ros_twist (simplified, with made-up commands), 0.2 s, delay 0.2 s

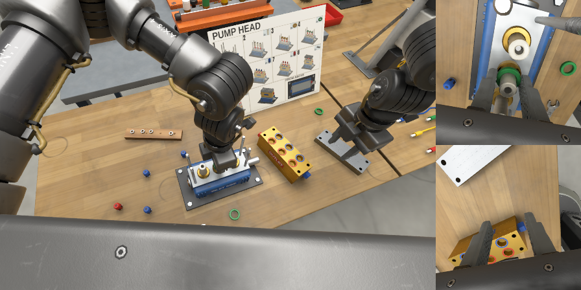R 397 -311 141, 0 0 -100, -92 -39 0, 44. L 352 13 104, 1 0 -100, -92 -39 -1, 31. Base. Head 3 60. Camera 115 3 620, 50 2 -87, 5 -100 0

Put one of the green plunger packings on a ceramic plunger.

right_twist: {linear: {x: 0.000, y: 0.000, z: 0.000}, angular: {x: 0.00, y: 0.00, z: 0.00}}
right_gripper: {position: 0.044}
left_twist: {linear: {x: 0.000, y: 0.000, z: -0.028}, angular: {x: 0.00, y: 0.00, z: 0.00}}
left_gripper: {position: 0.000}
cmd_vel: {linear: {x: 0.000, y: 0.000}, angular: {z: 0.00}}
head: {pan: 0.00, tilt: 0.00}
